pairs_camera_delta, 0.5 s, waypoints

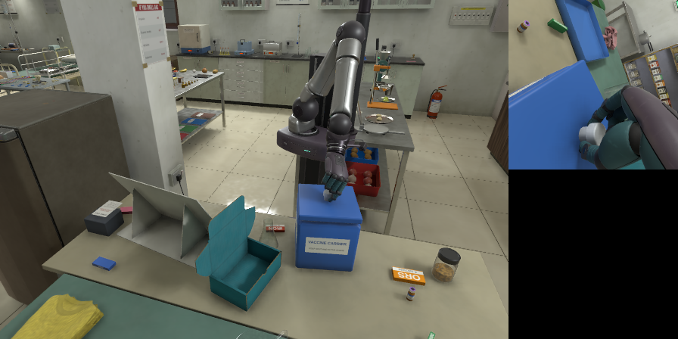R 244 84 1012, -34 86 37, 15 44 -88, 10, tips 16 30 124, 16 64 125, 7 45 63, -10 43 56, -22 42 51. Base. Camera 793, -1 -88 -47

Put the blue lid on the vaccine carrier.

position x=+1 y=+12 z=+7 rotation rx=+0.2 ry=+0.1 rz=-0.2 grip=-10 thumb thumb_x=+2 thumb_y=+17 thumb_z=-5 index index_x=+2 index_y=-17 index_z=-6 middle middle_x=+0 middle_y=+0 middle_z=+0 ring ring_x=+1 ring_y=-1 ring_z=+0 little little_x=+1 little_y=-1 little_z=+0 | base forward=+1 left=+0 turn_left=+0.0
